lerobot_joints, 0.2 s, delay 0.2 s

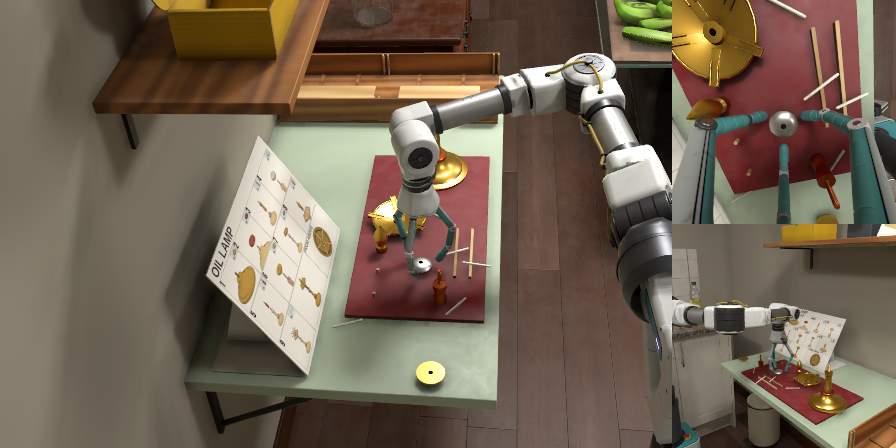R joints -20 96 20 104 -86 83 64, 435 -460 857, 0 0 -100, -67 74 0, 59, tips 0 -36 200, 31 18 199, -31 18 199. Torso joints 268. Base. Camera 384 891 2134, 12 -75 -65, -99 -8 -10
{"j1.pos": -19.5, "j2.pos": 96.4, "j3.pos": 20.3, "j4.pos": 103.5, "j5.pos": -86.0, "j6.pos": 83.3, "j7.pos": 63.6, "grip.pos": 34, "thumb_x.pos": 0.0, "thumb_y.pos": -35.9, "thumb_z.pos": 199.8, "index_x.pos": 31.3, "index_y.pos": 17.9, "index_z.pos": 199.3, "middle_x.pos": -31.4, "middle_y.pos": 17.9, "middle_z.pos": 199.2, "t1.pos": 268.3, "forward.pos": 0.0, "left.pos": 0.0, "turn_left.pos": 0.0}

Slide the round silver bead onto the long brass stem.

{"j1.pos": -21.9, "j2.pos": 96.2, "j3.pos": 21.2, "j4.pos": 103.5, "j5.pos": -86.7, "j6.pos": 81.7, "j7.pos": 63.7, "grip.pos": 34, "thumb_x.pos": 0.0, "thumb_y.pos": -36.7, "thumb_z.pos": 199.8, "index_x.pos": 31.5, "index_y.pos": 18.1, "index_z.pos": 199.3, "middle_x.pos": -31.7, "middle_y.pos": 17.9, "middle_z.pos": 199.2, "t1.pos": 267.0, "forward.pos": 0.0, "left.pos": 0.1, "turn_left.pos": 0.0}
